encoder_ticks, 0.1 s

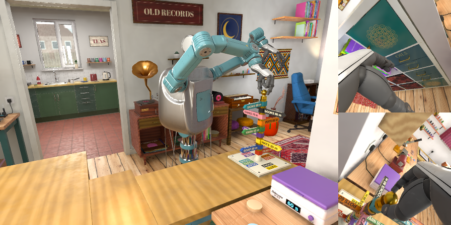R joints 138 18 -117 94 94 -86 103, 513 -122 386, 1 0 -100, 82 -58 1, 19, tips 15 23 124, 15 69 125, 7 44 63. L joints 125 48 -77 101 87 -99 52, 468 229 495, 0 0 -100, -100 0 0, 96, tips 15 12 123, 21 -106 124, 4 -106 125. Torso joints 382. Base. Camera 716 -1180 559, -58 77 -26, 80 59 -3
3613,2253,718,3123,3112,1073,3216,19,15,23,124,15,69,125,7,44,63,3469,2590,1170,3192,3042,924,2643,96,15,12,123,21,-106,124,4,-106,125,382,0,0,2048

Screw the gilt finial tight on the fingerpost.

3601,2367,748,3206,3062,1218,2965,19,15,22,124,15,70,125,7,44,65,3468,2591,1169,3194,3041,925,2644,96,15,12,123,21,-106,124,4,-106,125,383,0,0,2048
